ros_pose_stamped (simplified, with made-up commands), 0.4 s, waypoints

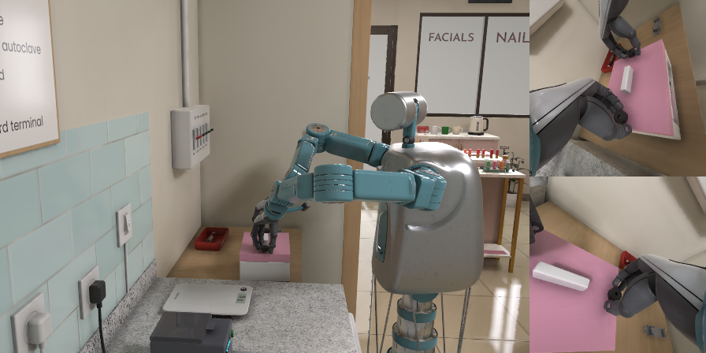R 516 -92 983, 0 -1 -100, 95 -30 0, 33, tips 15 23 124, 21 71 125, 4 71 125. L 501 86 982, 0 1 -100, -67 74 1, 34, tips 15 -22 124, 21 -72 126, 4 -71 125. Base. Camera 369 1535 1508, 9 -98 -20, -100 -10 1
right_pose: {position: {x: 0.5164, y: -0.0918, z: 0.9828}, orientation: {x: 0.806, y: 0.592, z: -0.004, w: 0.002}}
right_gripper: {position: 0.0332}
right_thumb: {thumb_x: 0.0146, thumb_y: 0.0230, thumb_z: 0.1240}
right_index: {index_x: 0.0207, index_y: 0.0715, index_z: 0.1252}
right_middle: {middle_x: 0.0037, middle_y: 0.0708, middle_z: 0.1247}
left_pose: {position: {x: 0.5011, y: 0.0857, z: 0.9820}, orientation: {x: -0.360, y: 0.933, z: 0.007, w: 0.002}}
left_gripper: {position: 0.0340}
left_thumb: {thumb_x: 0.0148, thumb_y: -0.0223, thumb_z: 0.1244}
left_index: {index_x: 0.0211, index_y: -0.0716, index_z: 0.1256}
left_middle: {middle_x: 0.0039, middle_y: -0.0711, middle_z: 0.1253}
base: {forward: 0.0000, left: 0.0000, turn_left: 0.000}

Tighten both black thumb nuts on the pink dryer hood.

right_pose: {position: {x: 0.5149, y: -0.0929, z: 0.9826}, orientation: {x: 0.556, y: 0.831, z: -0.001, w: 0.001}}
right_gripper: {position: 0.0339}
right_thumb: {thumb_x: 0.0139, thumb_y: 0.0228, thumb_z: 0.1240}
right_middle: {middle_x: 0.0037, middle_y: 0.0707, middle_z: 0.1248}
left_pose: {position: {x: 0.5032, y: 0.0839, z: 0.9825}, orientation: {x: -0.662, y: 0.749, z: 0.002, w: -0.001}}
left_gripper: {position: 0.0339}
left_thumb: {thumb_x: 0.0147, thumb_y: -0.0225, thumb_z: 0.1244}
left_index: {index_x: 0.0211, index_y: -0.0716, index_z: 0.1255}
left_middle: {middle_x: 0.0039, middle_y: -0.0704, middle_z: 0.1253}
base: {forward: -0.0001, left: -0.0001, turn_left: 0.000}
